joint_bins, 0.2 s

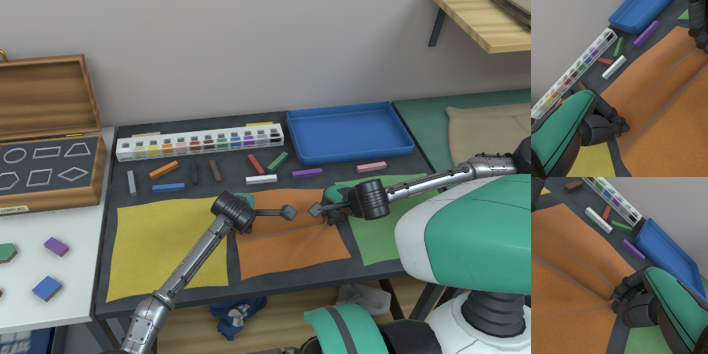R joints 120 16 -94 112 60 -88 95, 498 77 815, 1 1 -100, 100 4 1, 0, tips 18 48 121, 24 59 125, 5 57 124, -12 53 122, -27 55 109. L joints 92 88 -66 130 72 -63 35, 512 278 817, 1 0 -100, -98 20 -1, 0, tips 13 -52 123, 21 -48 125, 2 -47 125, -12 -47 122, -27 -49 109. Torso joints 92. Base. Camera -72 355 1593, 68 -14 -72, -20 -98 1

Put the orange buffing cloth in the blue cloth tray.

128 128 128 128 128 128 128 0 128 128 128 128 128 128 128 128 128 128 128 128 128 128 128 129 127 130 128 130 125 128 0 128 128 128 128 128 128 128 128 128 128 128 128 128 128 128 128 128 128 128
